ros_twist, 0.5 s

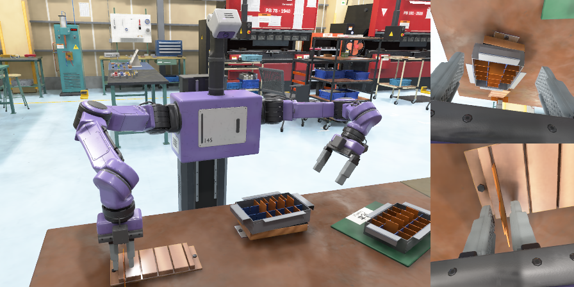R 581 -429 50, -1 0 -100, 8 100 0, 24. L 497 210 146, 2 -54 -84, 100 2 1, 94. Base. Camera 1256 -463 560, -88 34 -32, 35 94 2

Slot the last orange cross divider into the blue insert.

right_twist: {linear: {x: 0.001, y: 0.000, z: 0.013}, angular: {x: 0.00, y: 0.00, z: 0.00}}
right_gripper: {position: 0.000}
left_twist: {linear: {x: 0.000, y: 0.000, z: 0.000}, angular: {x: 0.00, y: 0.00, z: 0.00}}
left_gripper: {position: 0.094}
cmd_vel: {linear: {x: 0.000, y: 0.000}, angular: {z: 0.000}}
